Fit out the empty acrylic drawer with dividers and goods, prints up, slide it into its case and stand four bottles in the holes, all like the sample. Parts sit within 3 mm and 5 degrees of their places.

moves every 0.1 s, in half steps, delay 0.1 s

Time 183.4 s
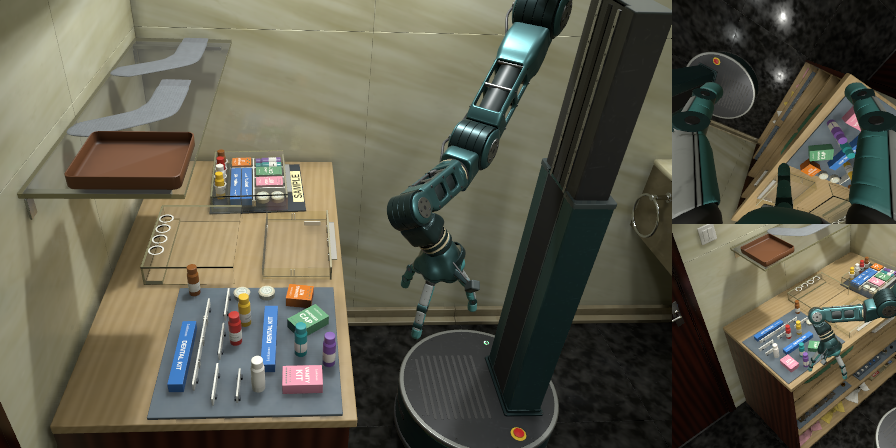C535 R555702468500600500400500496148t500416653i573542653m427542653e576636520

hold
B500500504
B500500514
B500500528
R502500499 B500500542
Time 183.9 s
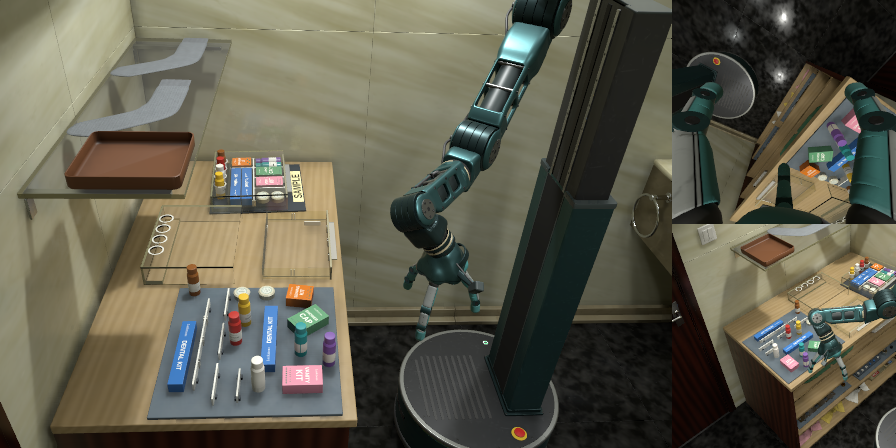C535 R558702466500600500400500493148t500416653i573542653m427542653e576636519

R503500498 B500500553
B500500563
R503500498 B500500571
B500500576
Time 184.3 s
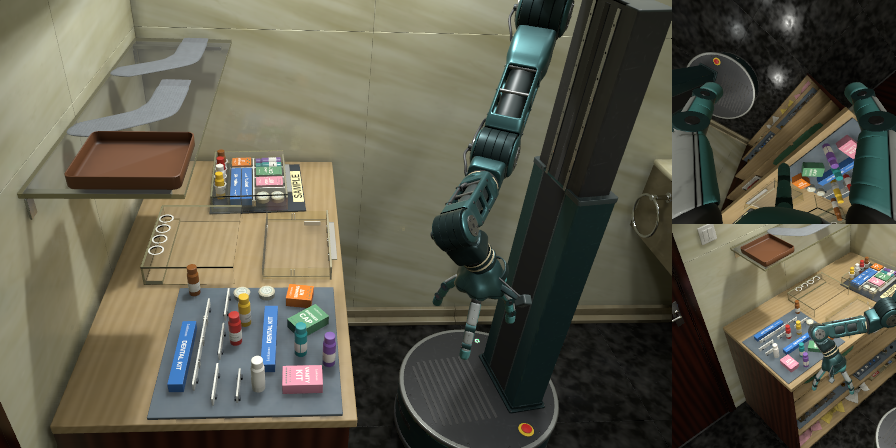C535 R576702455501600500403500477148t500416653i573542653m427542653e585636512

B500500578
B500500578
B500500575
B500500569
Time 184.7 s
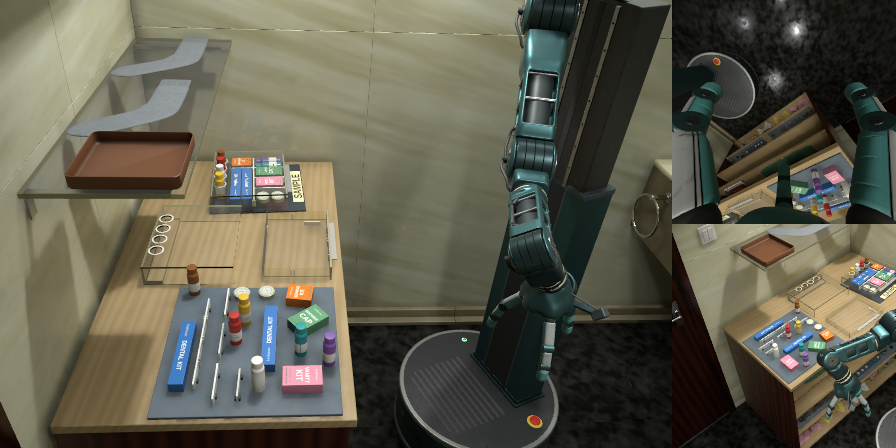C535 R605702445500600500410500456148t500416653i573542653m427542653e600636502

B500500560
B500500550
B500500538
R496500500 B500500525
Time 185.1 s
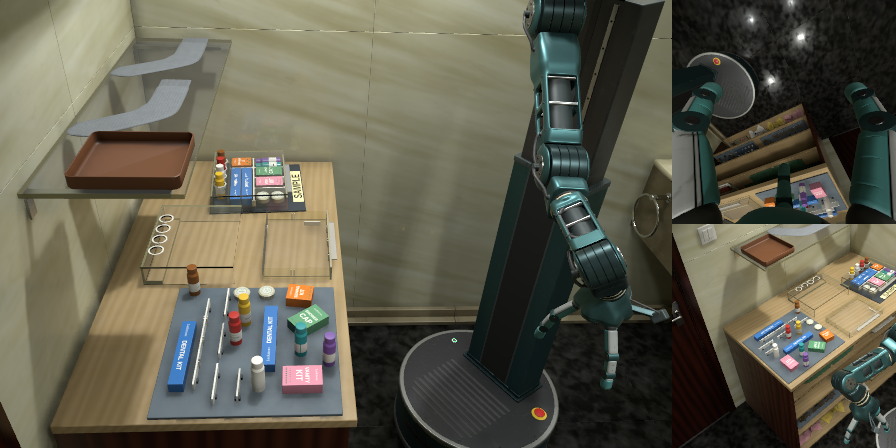C535 R627702442500600500419500441148t500416653i573542653m427542653e614636497

B500500511
R496500500 B506500502
B517500498
B530500498
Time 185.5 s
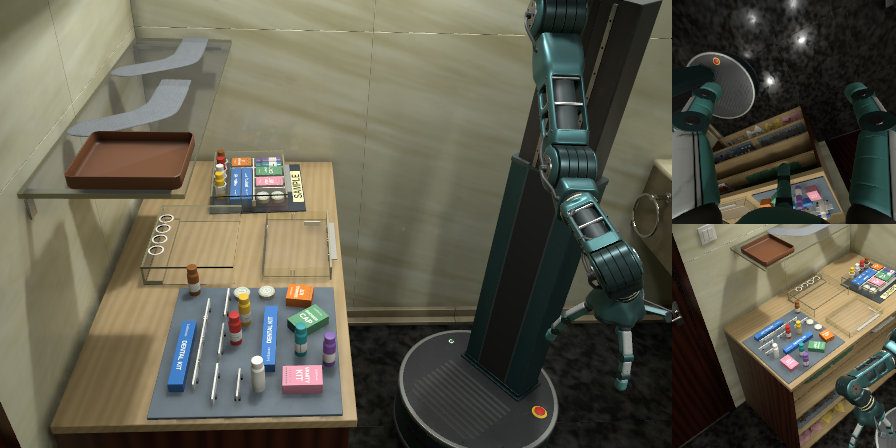C535 R630701441500600500421500439148t500416653i573542653m427542653e617636496

R493502495 B542500498
B553500498
B560500497
B564500497
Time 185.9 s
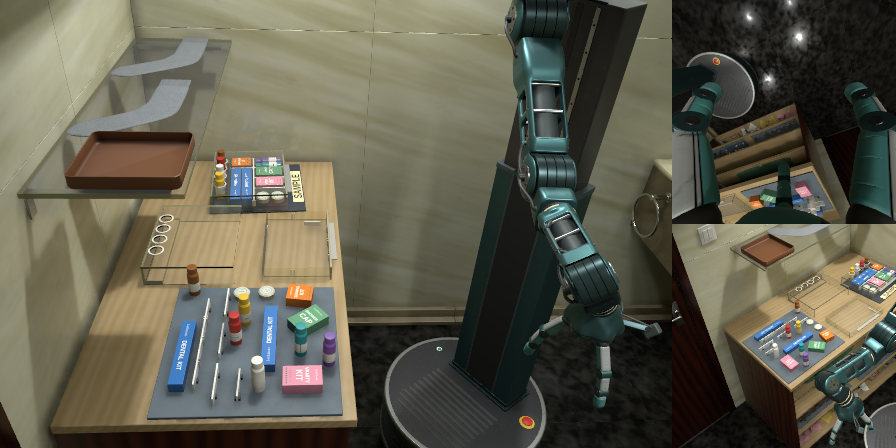C535 R614701430500600500421500439148t500416653i573542653m427542653e604636486

B565500497
B564500497
B559500497
B552500498
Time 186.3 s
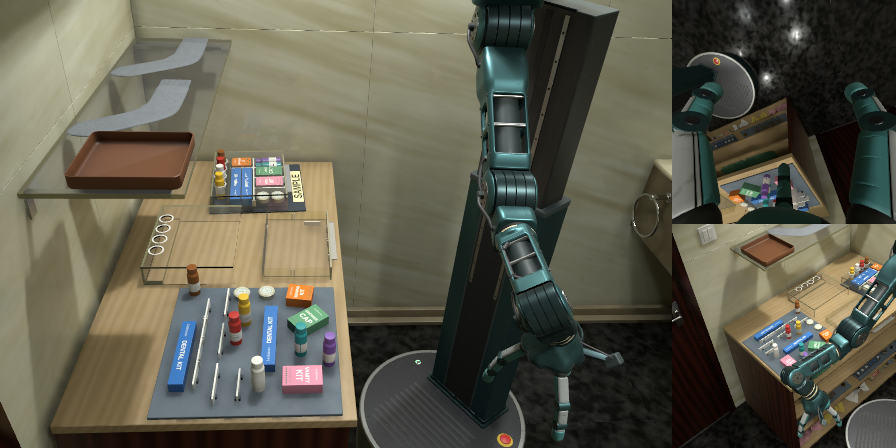C535 R591702413501600500420500440148t500416653i573542653m427542653e581636470

B542500499
B531500499
B517500499
B506500496
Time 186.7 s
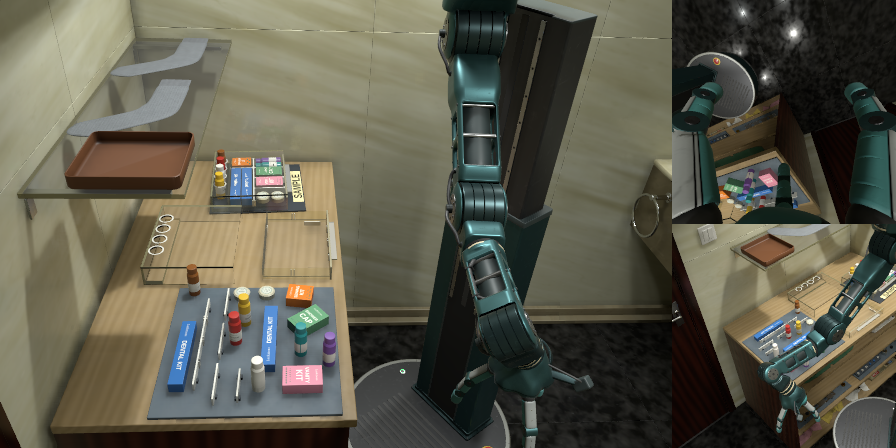C535 R577702403501600500420501440148t500416653i573542653m427542653e566636459

B500500486
B499500469
R498500501 B499500452
B500500439
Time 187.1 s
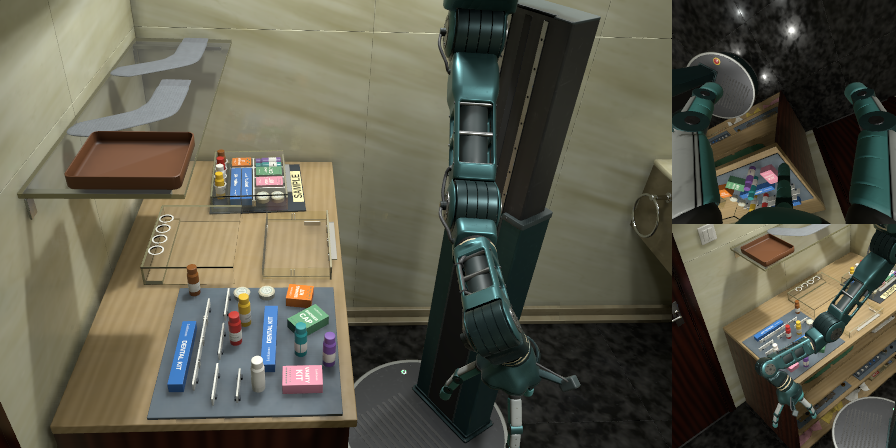C535 R570701404500600500416500445148t500416653i573542653m427542653e562636459

R491502500 B500500432
B500500430
B500500433
B500500441
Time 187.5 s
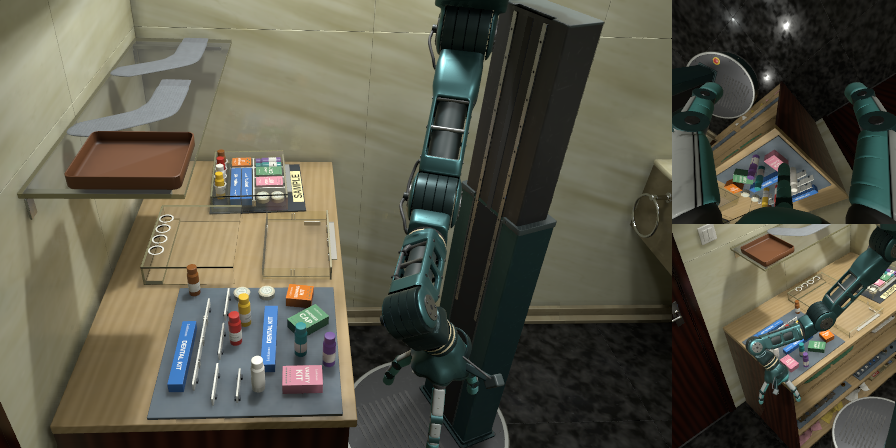C535 R543702409501600500407501462148t500416653i573542653m427542653e548636464

B500500454
R501500497 B500500470
B501500487
R503500496
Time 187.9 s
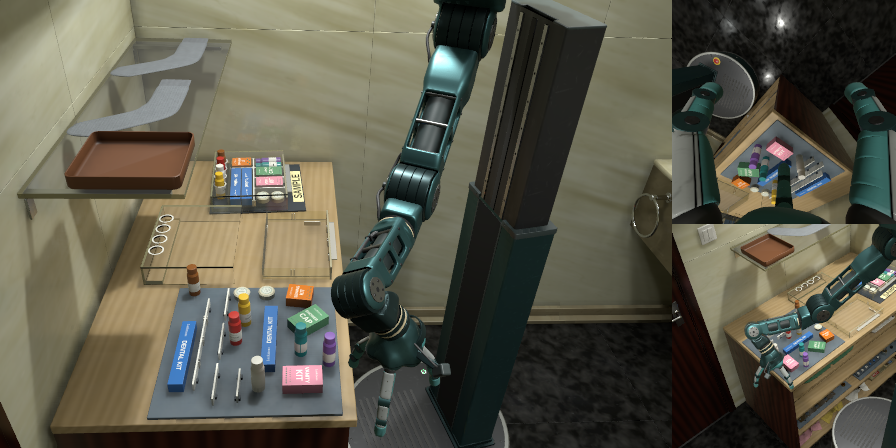C535 R529702415501600500403501474148t500416653i573542653m427542653e538636470

hold
hold
hold
hold
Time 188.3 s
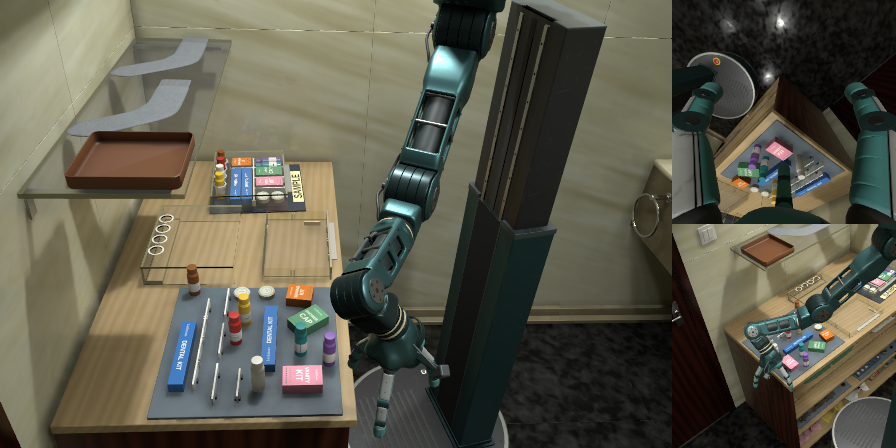C535 R529702414500600500403500474148t500416653i573542653m427542653e538636470

hold
R483504510500506500500
R462510521500512500500t500503500i498499500m502499500
R433518540500520500500t500508500i493496500m507496500
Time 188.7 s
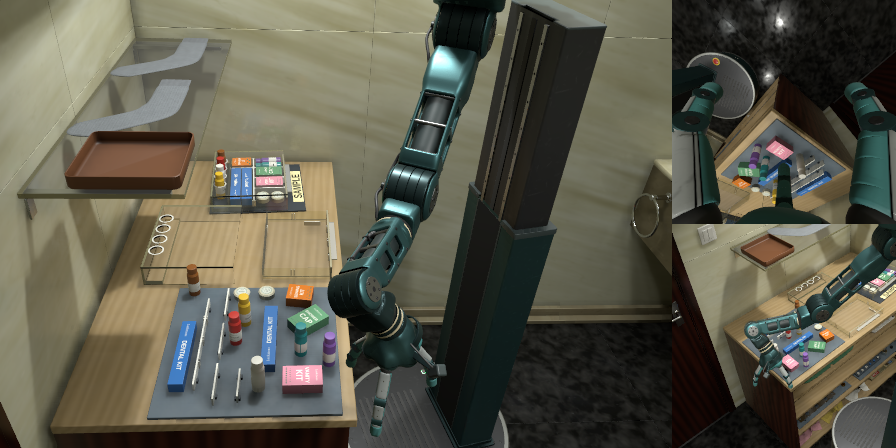C535 R527702415500600500403500476148t500416653i573542653m427542653e537636470

R411524558500528500500t500512500i490494500m510494500
R398526572500534500500t500510500i491495500m509495500
R399528581500536500500t500508500i491495500m509495500
R406526586500536500500t500505500i491495500m509495500
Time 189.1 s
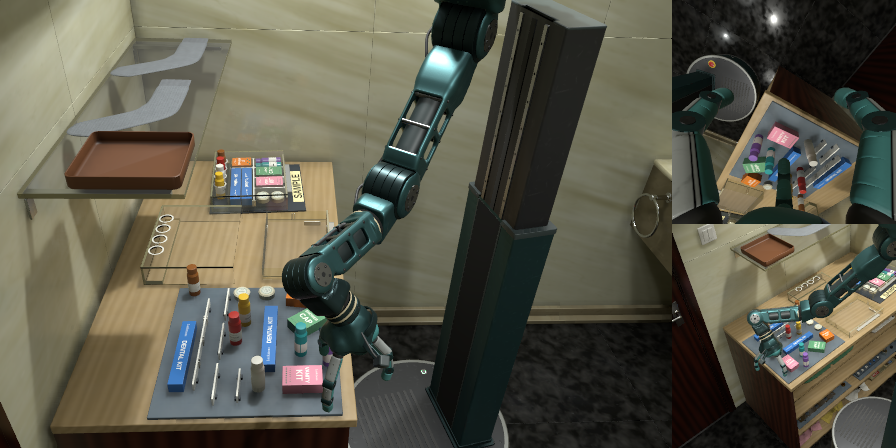C535 R508707428501600500400501497126t500429653i562536653m438536653e530641479

R413526591501536502500t500505500i491495500m509495500
R418524596501536502500t500506500i491495500m509495500
R424522602501536502500t500507500i491495500m509495500
R431518607500538500500t500508500i490494500m510494500
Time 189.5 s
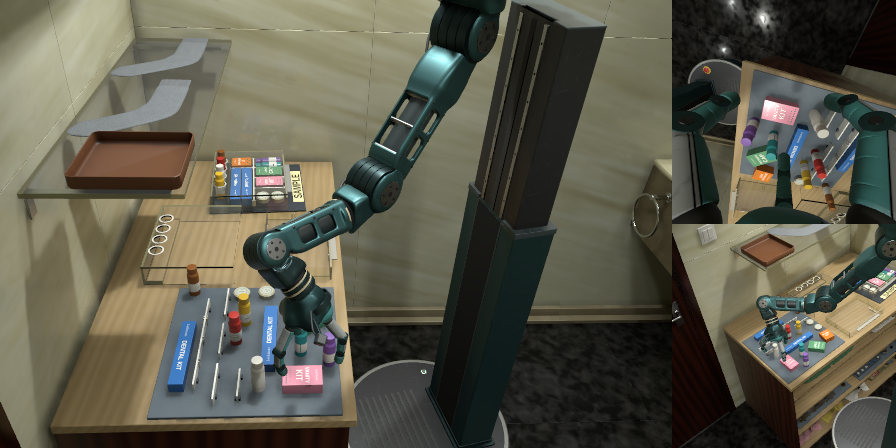C535 R490712447500600500403501523104t500436653i551529653m449529653e523646493

R439518612500538500500t500508500i490494500m510494500
R446518617501538502500t500508500i490494500m510494500
R455516621501540502500t500508500i490494500m510494500
R465514622503540501500t500508500i489494500m511494500
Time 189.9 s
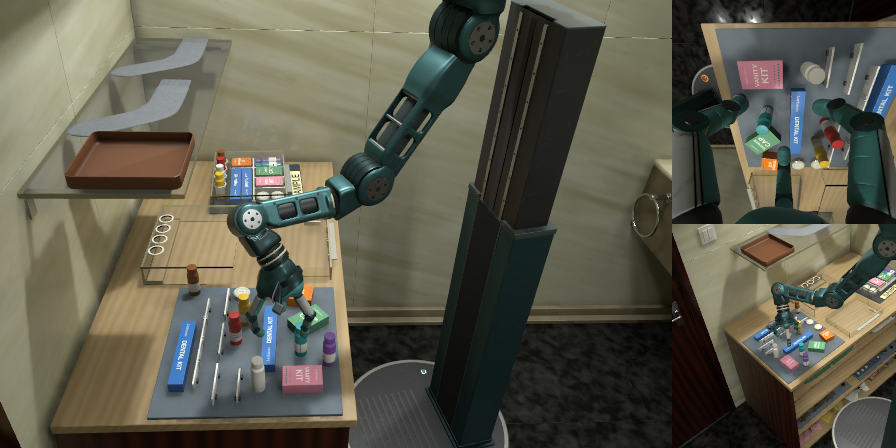C535 R477716471500600499413501549079t500447653i539522653m461522653e521651507

R473514625503540501500t500510500i489494500m511494500
R481514627501542502500t500512500i489494500m511494500
R491516628500542500500t500512500i489493500m511493500
R502516627502542499500t500513499i489493499m511493499
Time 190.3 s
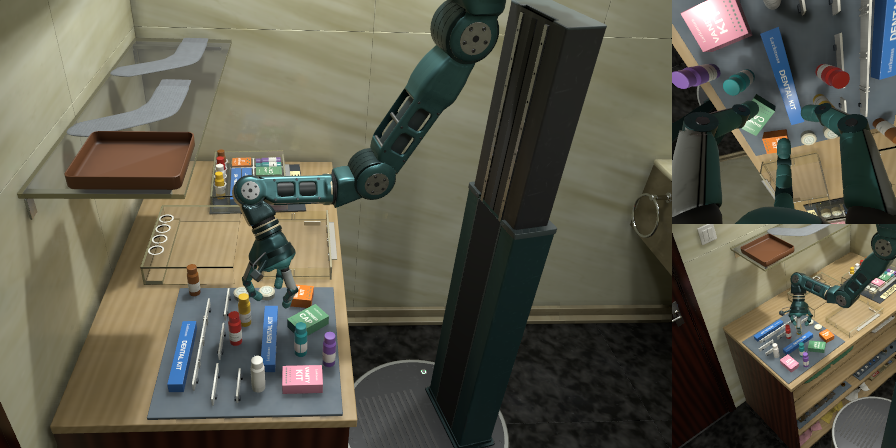C535 R472719497500600499432500573051t500460653i526515653m474515653e524656521

R511518627502544499500t500513499i494497499m506497499
R521522624503546501500t500513500i495497500m505497500
R531526622503546501500t500511500
R540532617503546501500t500505498i489494496m511494496
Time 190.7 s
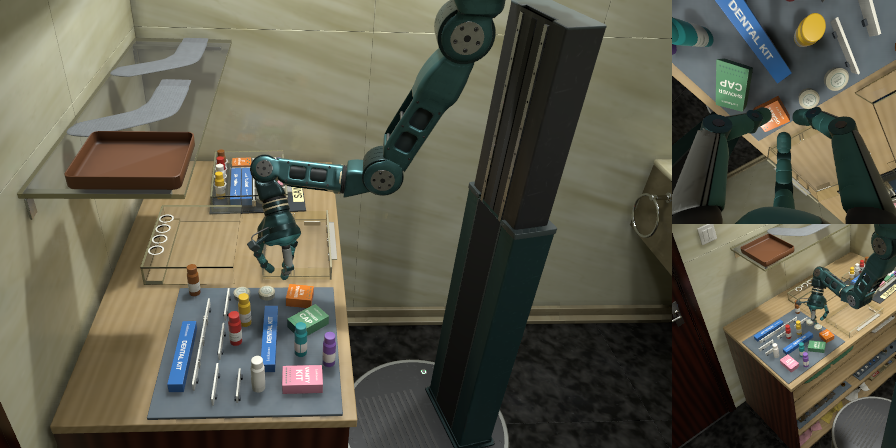C535 R474723524500600499459501591027t500476653i518510653m482510653e531660532

R545536610500544500500t500501500i499500500m501500500
R545538589500538500500t500502500
R539534565502530499500t500502501
R527526540503520501500
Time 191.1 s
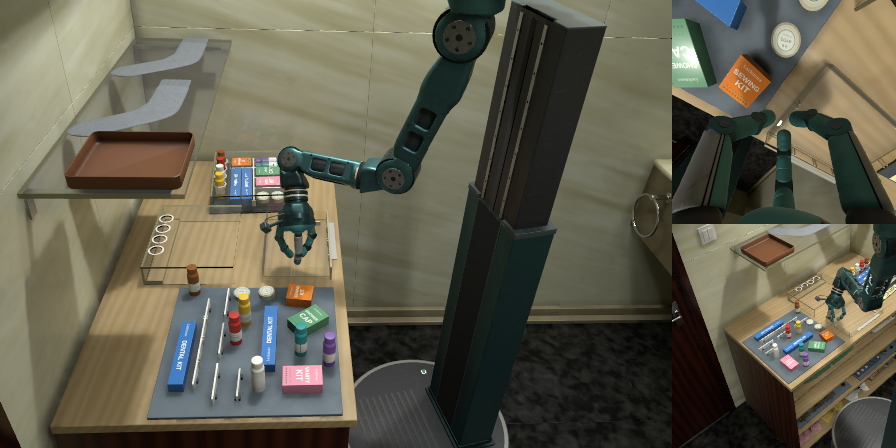C535 R483731545500600499488501599020t500480652i515509652m485509652e541663539

R515516524503512501500
R508508510
hold
hold
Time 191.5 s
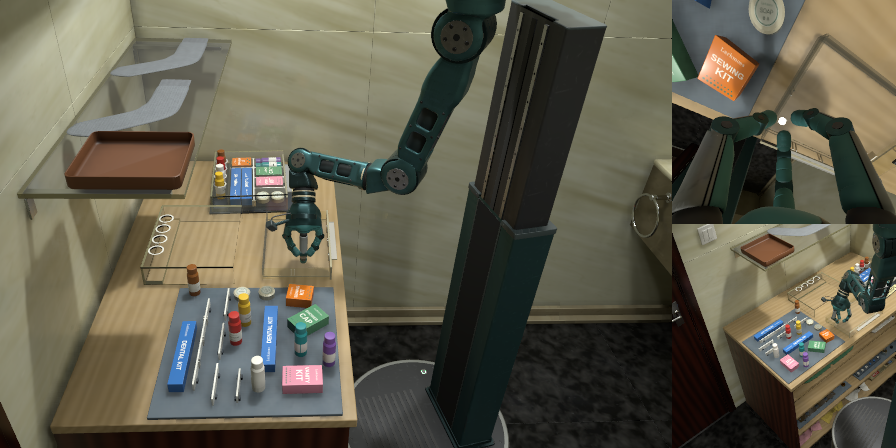C535 R487734549500600500495500600021t500481652i516509653m484509653e544664539

hold
R499518498
R498536497
R498544497
R499542498
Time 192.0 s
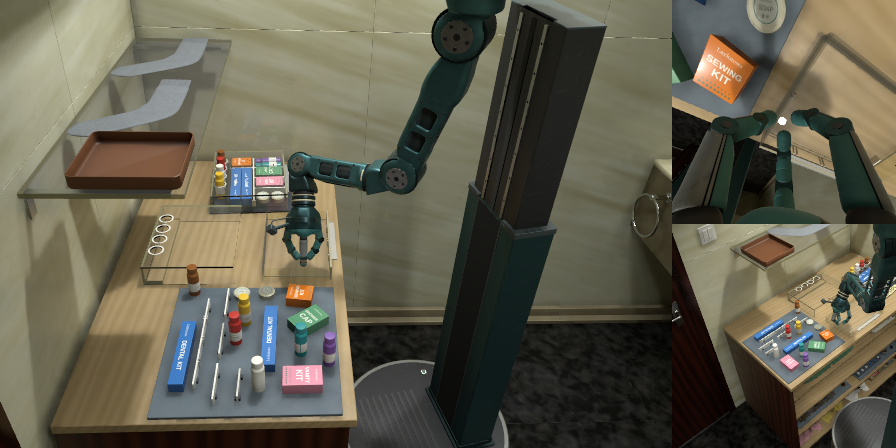C535 R486737549500600500495500600021t500481652i516509653m484509653e543663540

R497534499500498500500
R498522501
R500510500
hold
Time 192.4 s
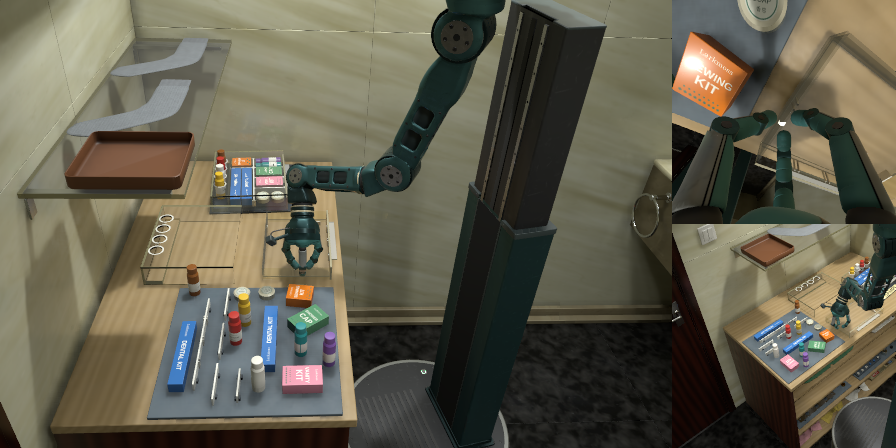C535 R486744549500600500494500600021t500481652i516509653m484509653e541662541

hold
Rt500505500i495497500m505497500
hold
Rt500505500i495497500m505497500
Rt500505500i495497499m505497499
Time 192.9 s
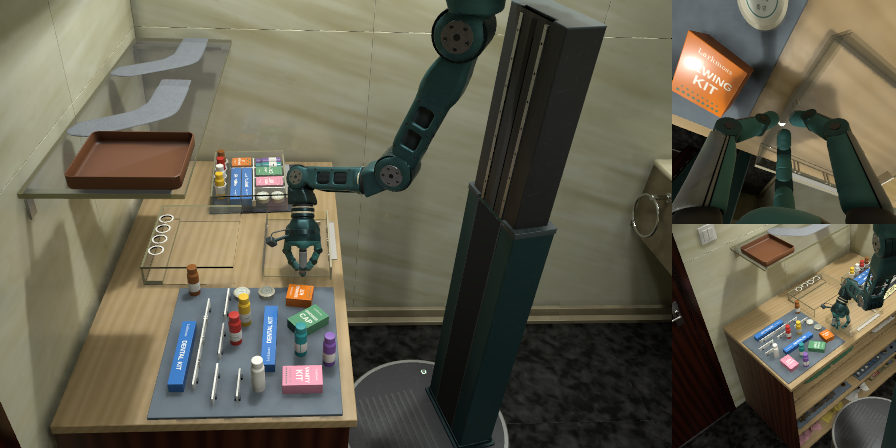C535 R486745549500600500494500600014t500485652i513508653m487507653e541662541

Rt500505500i494497499m505497499
Rt500505500i494497499m501499499
Rt500500499i495497500
Rt500502499i497499499m502499499
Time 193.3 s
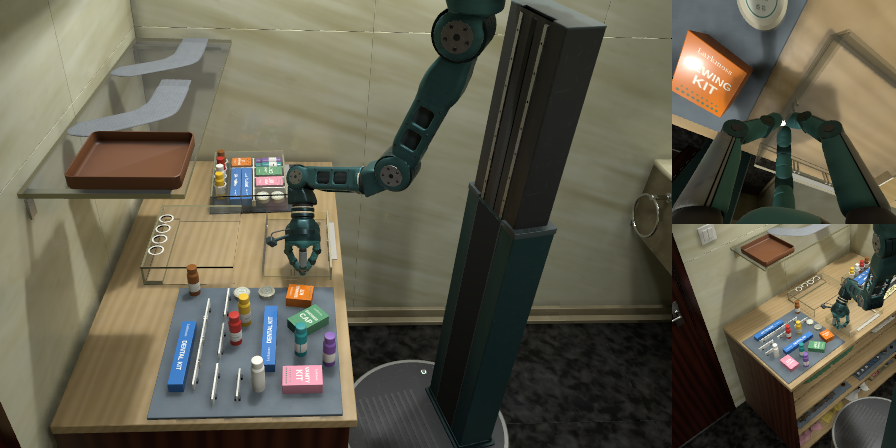C535 R486745549500600500494500600006t500489653i509505653m490506653e541662541

Rt500514493i484491489m517490490
Rt500525485i471483475m529483478
Rt500532477i465480465m534480468
R500500500i467481467m532481470
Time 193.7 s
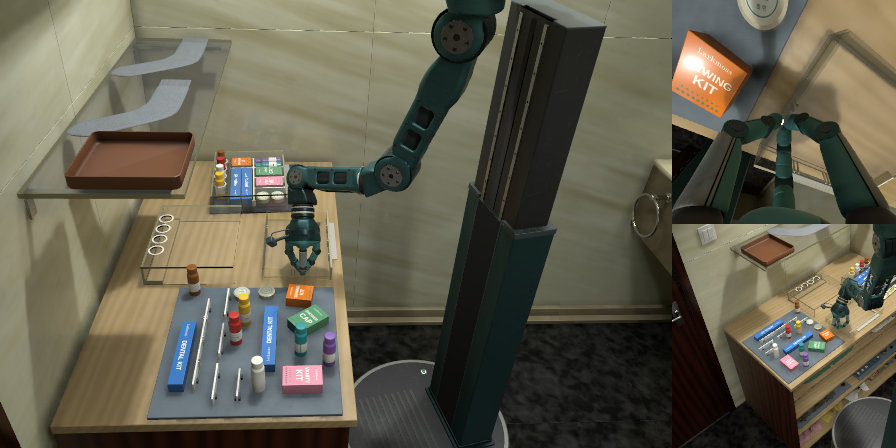C535 R486745549500600500494500600000t500490653i506504652m494504651e541663541

Rt500531478i467481468
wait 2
R473498488500502500500
R451498477
R458498482
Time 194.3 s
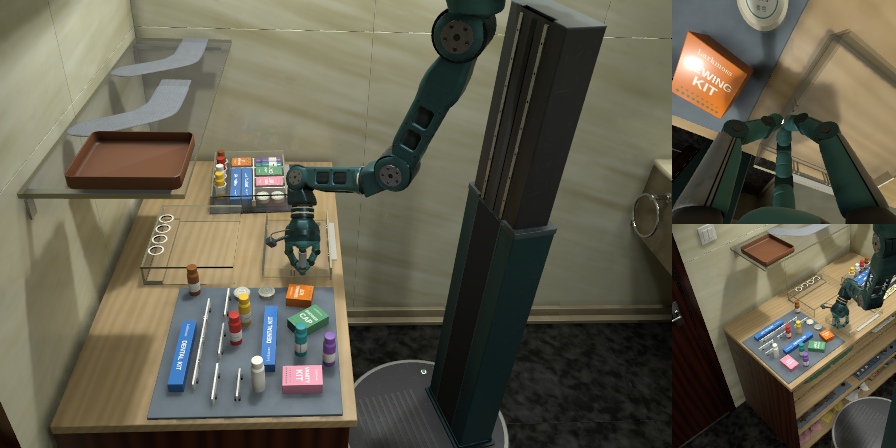C535 R485745548500600500495500600000t500490652i506503651m495503651e539662541

Ri468481469m532482469
R499498498
R502498499501500502500
hold
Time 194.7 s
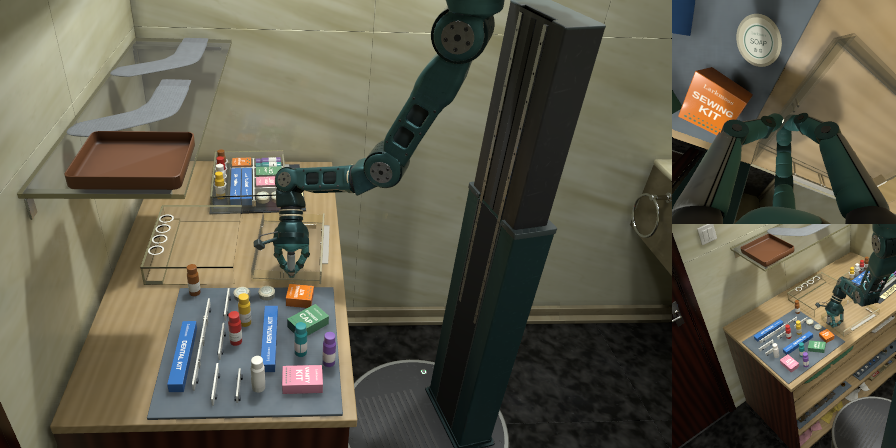C535 R479745546500600500496500600000t500490652i506503651m495503650e535661541

R500498500500500500500
hold
R499500507500492500500
R501500511500486500500
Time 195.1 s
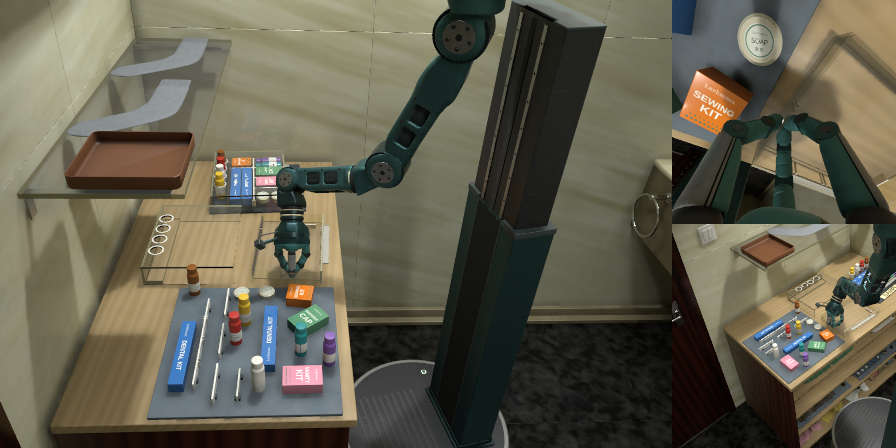C535 R479745546500600500496500600000t500490652i506503651m495503650e535661541

R500498509
R502498503500496500500t500531477i469481470
Ri469481470
Ri469481470
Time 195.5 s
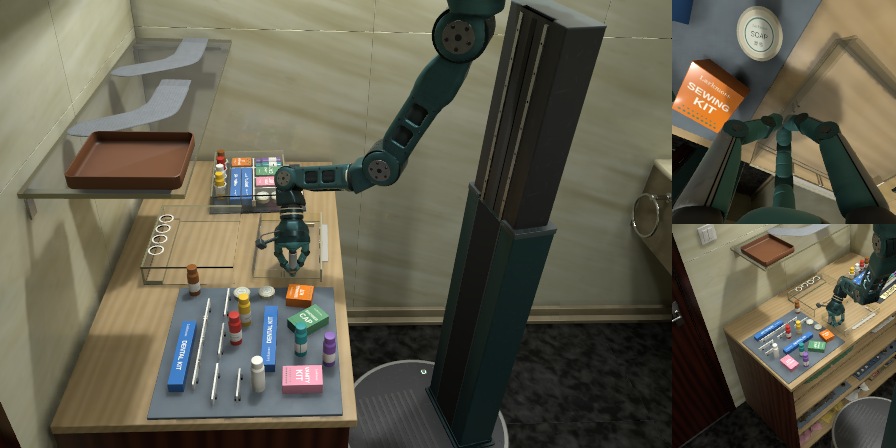C535 R479745547500600500490500599000t500490652i506503651m495503650e533660542

R500498500500498500500i469481470
R498500501500494500500i469481470
R498500501500492500500i469481470
Ri469480470
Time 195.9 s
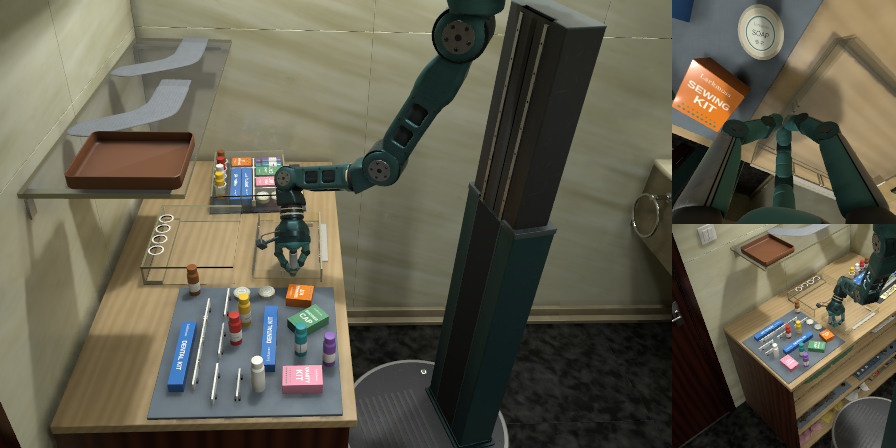C535 R480745547500600500488500599000t500490652i506503651m495503650e533660542

Ri469480470
Ri469480470
Ri469480470
Rt500525484i475484480m525485479
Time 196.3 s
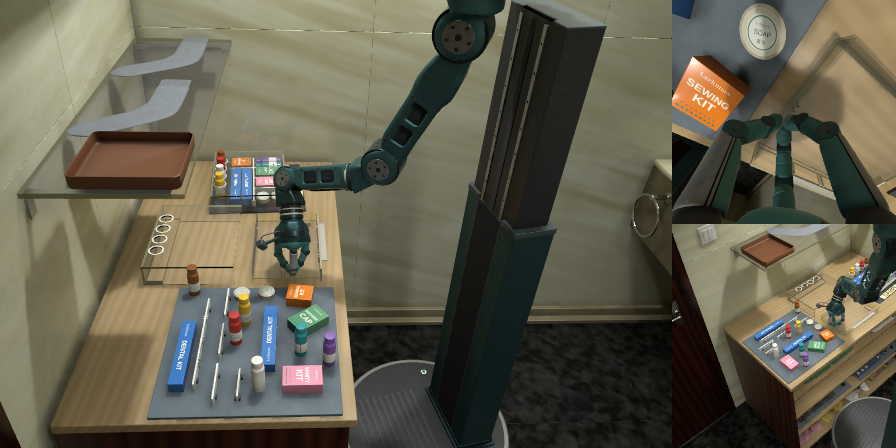C535 R479745547500600500486500599000t500490652i506503651m495503650e533660542

Rt500509495i491494494m510495494
Rt500499500i501500500m499500500
Rt500499500
Rt500499499i501501499m499501499
Rt500499499i502501499m499501499
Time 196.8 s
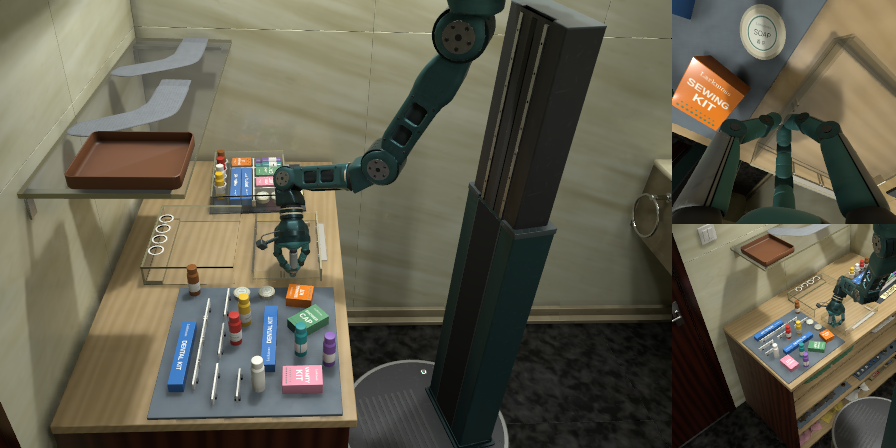C535 R479745547500600500486500599003t500487653i507504652m493504651e533660542

Rt500496499i506504500m495503500
Rt500493499i509505500m493504501
Rt500495500i508505501m493504502
Rt500498501i504502501
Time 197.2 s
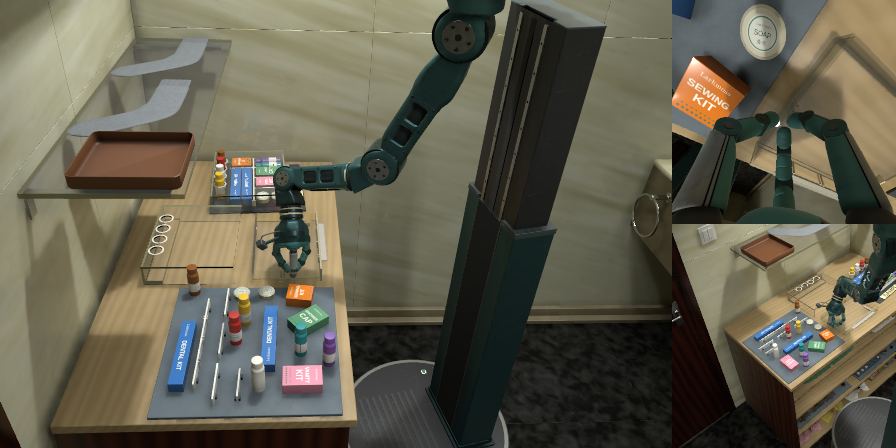C535 R479745547500600500486500599013t500483652i513507652m489506651e533660542

Rm497502501
hold
hold
R500488500
R500474500
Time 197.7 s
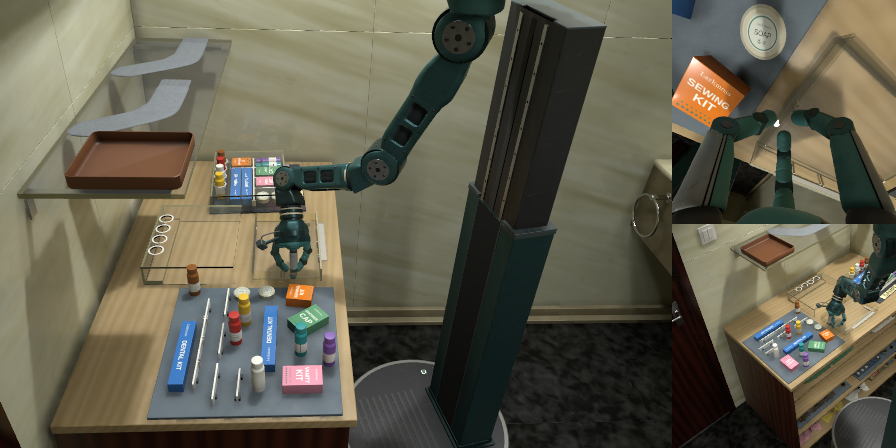C535 R479745547500600500486500599021t500481653i517510653m484509652e533660542

R500462500
R497456495t500501500
R474458473500498500500t500505498i495497498m505497498
R451468454499490503500t500502500i498499500m501499500
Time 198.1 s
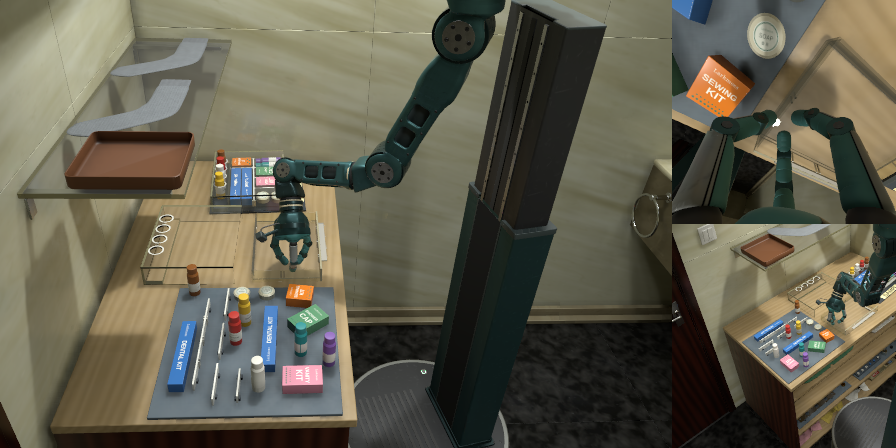C535 R479738547500600500486500599021t500481653i517510653m484509652e535661541

R447482454500464504500t500505498i494497497m506497497
R457494464502436503500t500499501i501501501m499501501
R468496472502422503500
R475496475503420505500
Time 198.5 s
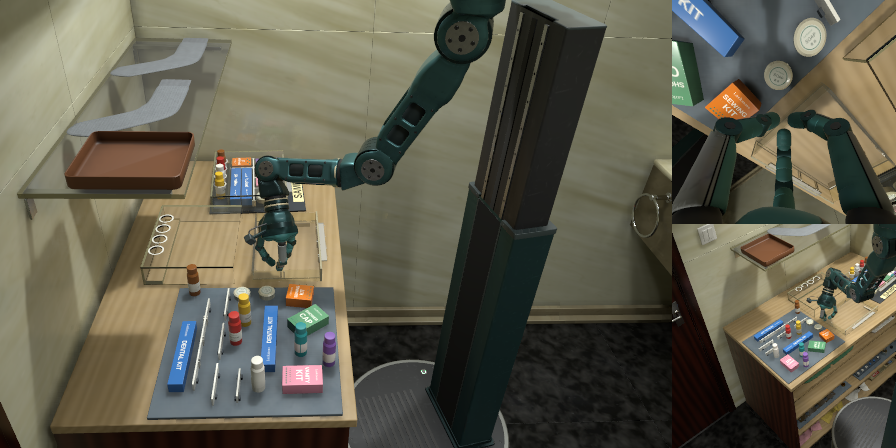C535 R470733538497600501462499593012t500485651i512507651m488507651e526657539

R476498477504420507500
R477498479506420506500
R477498479505420504500
R477498479506422503500
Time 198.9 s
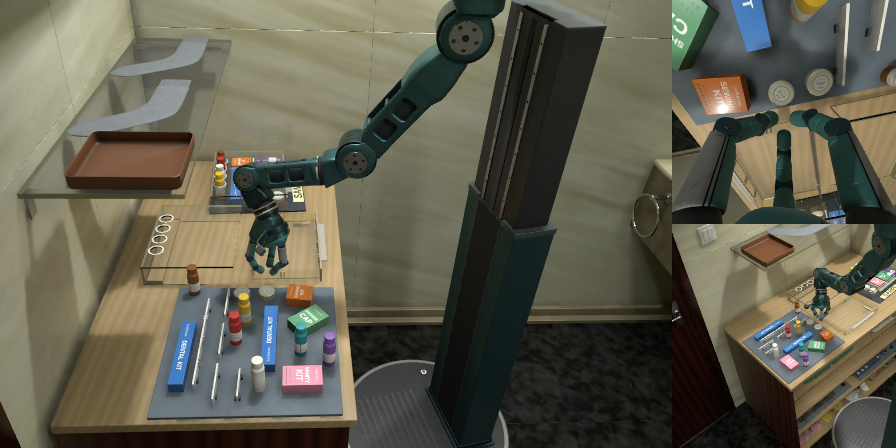C535 R464733533493600501418494556017t500483653i515509653m485508652e515651536

R478500480506422503500
R479500479506420503500
R480500481508420502500
R480498481508420502500
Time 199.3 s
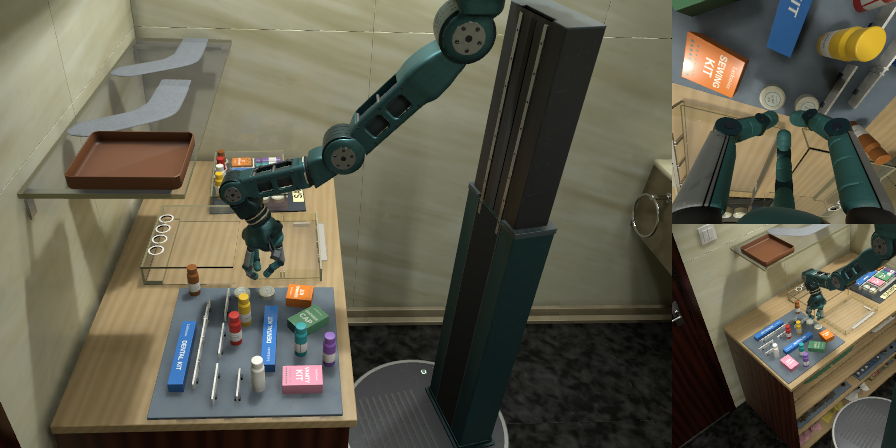C535 R460733529490599500401490502017t500483653i515509653m485508652e508646530

R480498481507422501500
R480500481509422500500
R478500480509420500500
R479502479509420500500
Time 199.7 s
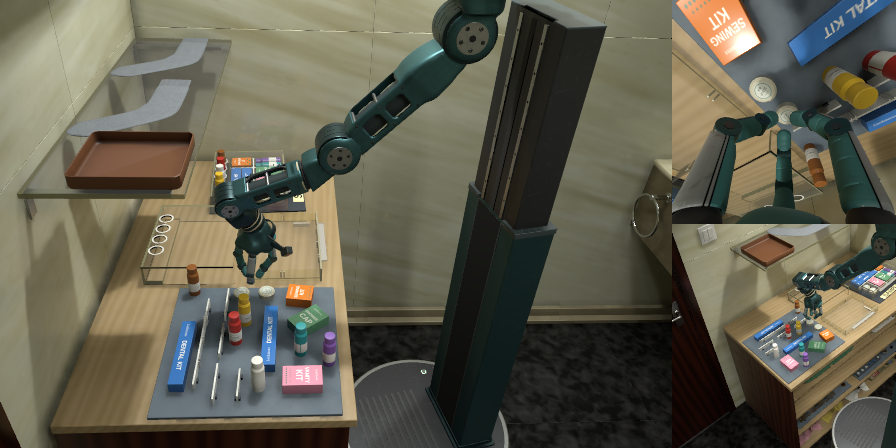C535 R456733525489599499416491447017t500483653i515509653m485508652e505643523

R480502481510420501500
R480500481508422502500
R480500481507422501500
R480502481509422500500
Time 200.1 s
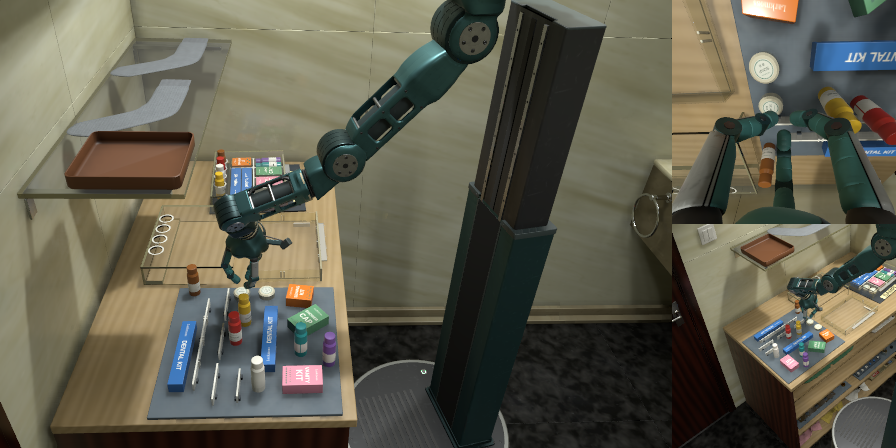C535 R451733521489599499459495409017t500483653i515509653m485508652e508645518

R479504479508420498500
R478504480507420496500
R477504479507420496500
R477504479507422496500
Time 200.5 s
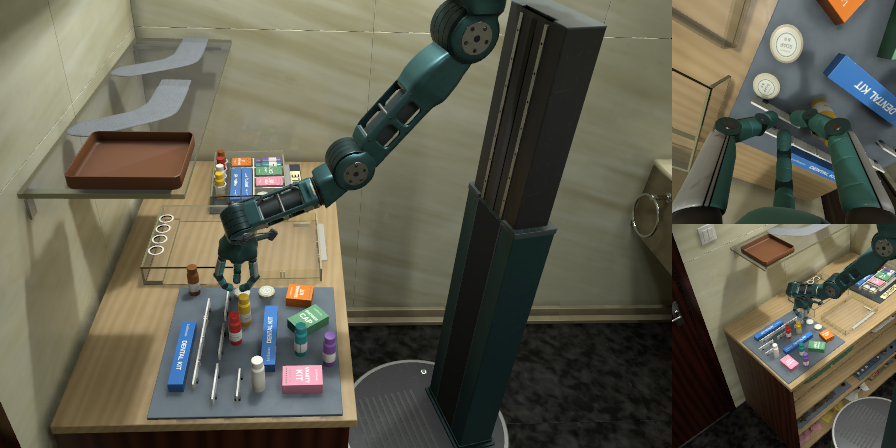C535 R447733517492600499516500401017t500483653i515509653m485508652e512648516

R477506479506422494500
R474508478504422495500
R475512480503428496500
R479514482503438496500
